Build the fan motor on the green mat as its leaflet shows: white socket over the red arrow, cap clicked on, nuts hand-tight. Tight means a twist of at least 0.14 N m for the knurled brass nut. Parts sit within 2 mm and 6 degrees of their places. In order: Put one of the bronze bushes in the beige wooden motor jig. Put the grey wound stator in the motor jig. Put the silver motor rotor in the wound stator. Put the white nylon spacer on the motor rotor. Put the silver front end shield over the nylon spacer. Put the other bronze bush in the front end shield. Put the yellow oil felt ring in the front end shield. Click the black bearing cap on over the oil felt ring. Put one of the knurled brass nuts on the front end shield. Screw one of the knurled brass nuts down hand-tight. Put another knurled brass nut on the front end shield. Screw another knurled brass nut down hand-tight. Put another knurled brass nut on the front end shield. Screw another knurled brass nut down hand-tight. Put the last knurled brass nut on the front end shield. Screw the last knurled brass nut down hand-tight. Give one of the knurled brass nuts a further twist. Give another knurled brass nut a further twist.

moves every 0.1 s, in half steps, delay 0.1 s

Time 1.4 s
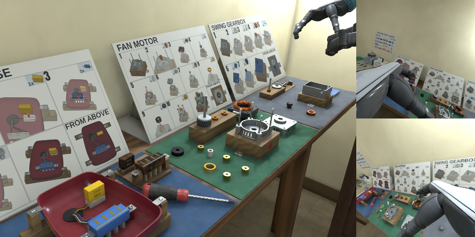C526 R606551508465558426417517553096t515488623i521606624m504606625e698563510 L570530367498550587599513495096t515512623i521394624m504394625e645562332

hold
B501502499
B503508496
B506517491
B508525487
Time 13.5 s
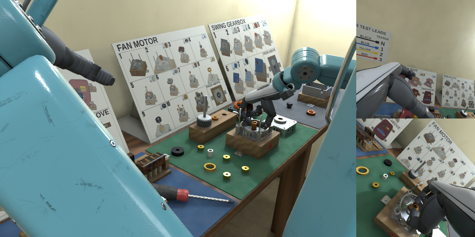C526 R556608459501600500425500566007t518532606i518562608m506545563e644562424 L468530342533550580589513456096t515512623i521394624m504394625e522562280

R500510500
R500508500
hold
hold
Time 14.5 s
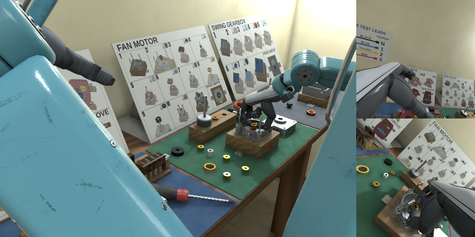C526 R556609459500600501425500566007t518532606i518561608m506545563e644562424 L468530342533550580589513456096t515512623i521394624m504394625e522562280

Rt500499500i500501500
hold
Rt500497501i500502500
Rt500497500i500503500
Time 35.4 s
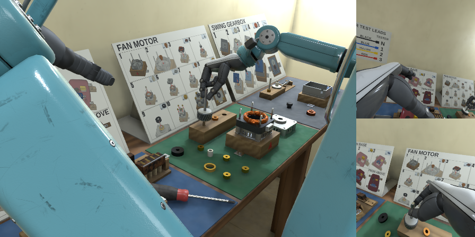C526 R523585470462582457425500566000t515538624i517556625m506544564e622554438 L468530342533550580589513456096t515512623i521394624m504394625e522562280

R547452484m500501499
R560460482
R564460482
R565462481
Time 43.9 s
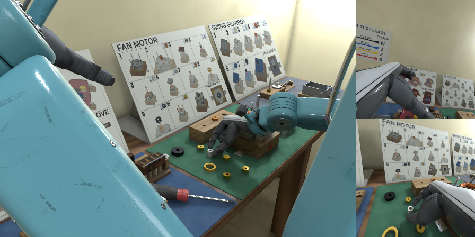C526 R526619444443582491485500599013t515527625i516566626m507544574e627570404 L468530342533550580589513456096t515512623i521394624m504394625e521562280

R496506500e496498507
Re498500504
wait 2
Rt500504500i500496500
Rt500506500i500494500
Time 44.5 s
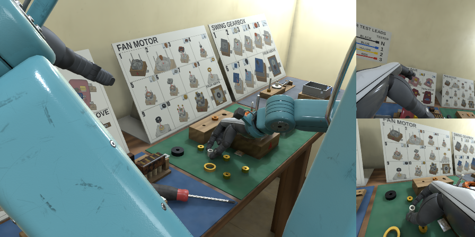C526 R525619444443582491485500599011t515529625i516565626m507544574e626569405 L468530342533550580589513456096t515512623i521394624m504394625e521562280

Ri500494500
Rt500505500i500494500
Rt500505500i501494500
Rt500503500
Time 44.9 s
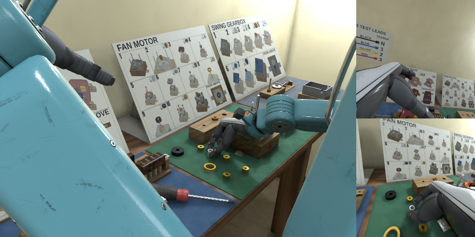C526 R525619444443582491485500599003t515533625i516559626m507544574e626569405 L468530342533550580589513456096t515512623i521394624m504394625e521562280

Rt500504498i501495498
Rt500508497i501491496m500500498
Rt501511496i501489495m500500497
Rm500500497
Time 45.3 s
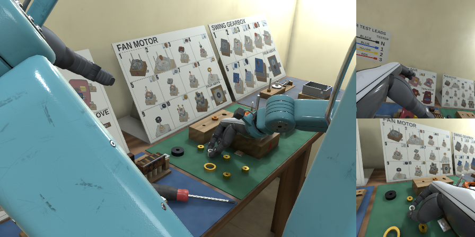C526 R525619444443582491485500599002t515534624i516558625m507544572e626569405 L468530342533550580589513456096t515512623i521394624m504394625e521562280

Ri502490497m500500497
Rm500500497
Rm500500497
R500496500
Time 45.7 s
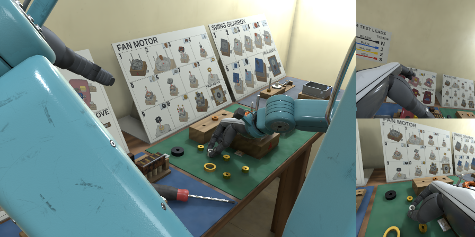C526 R525619444443582491485500599002t515534624i516558626m507544569e626569405 L468530342533550580589513456096t515512623i521394624m504394625e521562280

R500476500m500500497e508496523
R504452502500496500500e518492535
R514428512500478500500e539484558
R530418521500456500500t502510497m500500497
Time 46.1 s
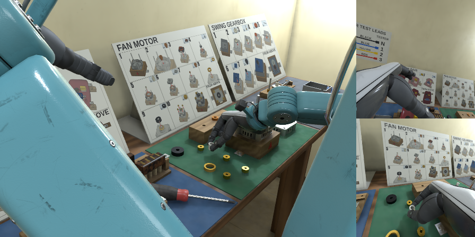C526 R527608445445582486475500597002t515534624i516558626m507544566e631568412 L468530342533550580589513456096t515512623i521394624m504394625e522562280

R546418529500442500500
R556424535498436499500
R560430537498436499500
R562434536497440501500
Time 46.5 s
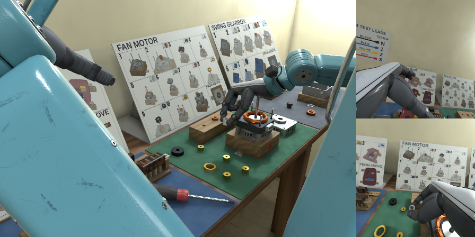C526 R539592451457583463435500576002t516534624i516558626m507544563e647551439 L468530342533550580589513456096t515512623i521394624m504394625e522562280

R561440535497444501500
R555446537497450501500
R551452537500456500500e523430537
R545458531499460502500
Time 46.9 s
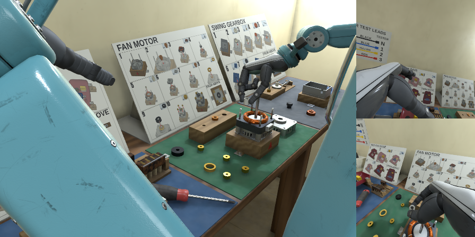C526 R551582457473582451413500549002t516534624i516558626m507544563e655531454 L468530342533550580589513456096t515512623i521394624m504394625e522562280

R534470521499468502500
R522488514499478502500
R511500506500488500500
R504502502
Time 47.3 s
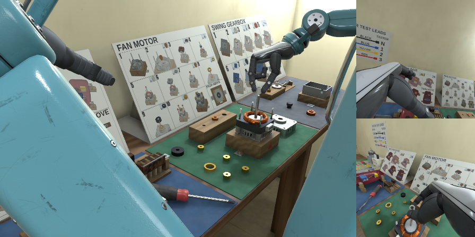C526 R556579460479582447407500537002t516534624i516558626m507544563e656528455 L468530342533550580589513456096t515512623i521394624m504394625e522562280

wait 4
R500502500
R500504500
R499504502
R499504502
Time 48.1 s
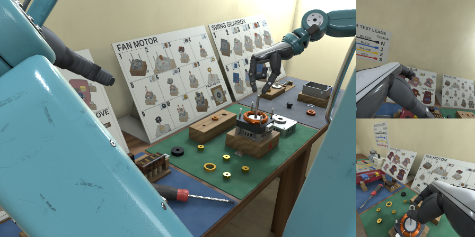C526 R556580460479582447407500537002t516534624i516558626m507544563e656529455 L468530342533550580589513456096t515512623i521394624m504394625e522562280

R500506500
R502510501
R502510501
R500512500
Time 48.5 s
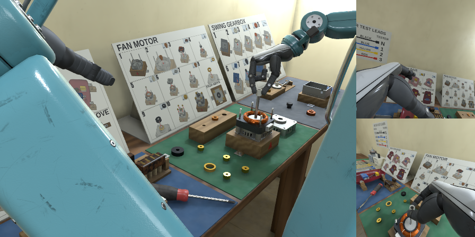C526 R556581460479582447407500537002t516534624i516558626m507544563e655529454 L468530342533550580589513456096t515512623i521394624m504394625e522562280

R500522500
R500532500
R500542500
R500546500
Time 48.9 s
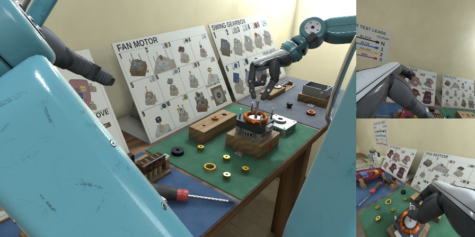C526 R556587460479582447407500537002t516534624i516558626m507544563e654533453 L468530342533550580589513456096t515512623i521394624m504394625e522562280

R500544500t503510497m500501499
R500540500
R500530500
R500520500500500500500
